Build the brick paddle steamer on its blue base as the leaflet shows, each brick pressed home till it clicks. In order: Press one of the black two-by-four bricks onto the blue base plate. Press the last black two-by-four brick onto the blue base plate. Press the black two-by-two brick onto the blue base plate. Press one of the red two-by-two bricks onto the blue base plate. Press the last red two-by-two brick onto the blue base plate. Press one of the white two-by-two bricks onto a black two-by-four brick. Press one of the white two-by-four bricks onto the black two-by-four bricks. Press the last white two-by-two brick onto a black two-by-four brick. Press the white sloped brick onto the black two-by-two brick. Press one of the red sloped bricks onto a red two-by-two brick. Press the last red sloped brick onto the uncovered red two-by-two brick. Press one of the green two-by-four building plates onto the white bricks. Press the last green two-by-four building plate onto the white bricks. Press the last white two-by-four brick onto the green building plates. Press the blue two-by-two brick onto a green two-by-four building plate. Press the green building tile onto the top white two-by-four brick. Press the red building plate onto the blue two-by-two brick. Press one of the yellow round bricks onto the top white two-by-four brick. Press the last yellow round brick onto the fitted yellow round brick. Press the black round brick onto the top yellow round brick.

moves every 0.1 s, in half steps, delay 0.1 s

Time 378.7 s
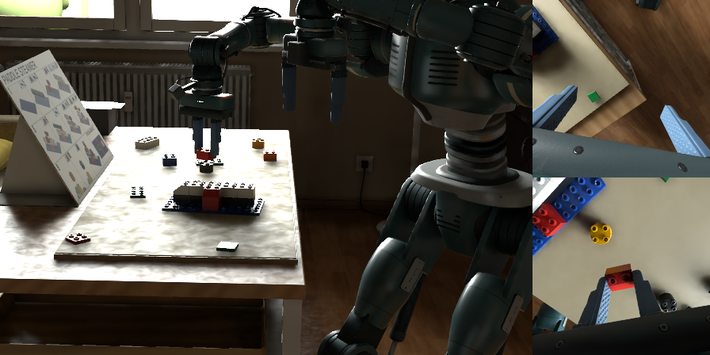C514 R474609714501600500412501548030e498548785 L523568620499600500561501421110e586531582

R523496404500462500500e451504416
R523496404500462500500
R520502418500468500500
R513512446500480500500
R506516471497490501500
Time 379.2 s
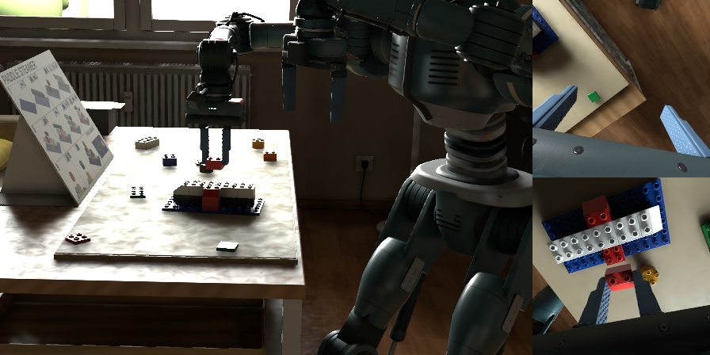C514 R481608689501600500401501516030e486550764 L523568620499600500561501421110e586531582

hold
R501502498
R500500500500500500500
hold
R501508503
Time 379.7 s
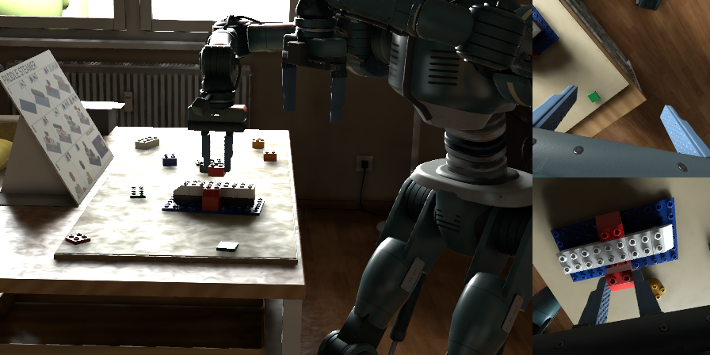C514 R481610686501600499401501511030e485552761 L523568620499600500561501421110e586531582

R500520504502498501500
R500530504
R500534500
R500526500
R500514500
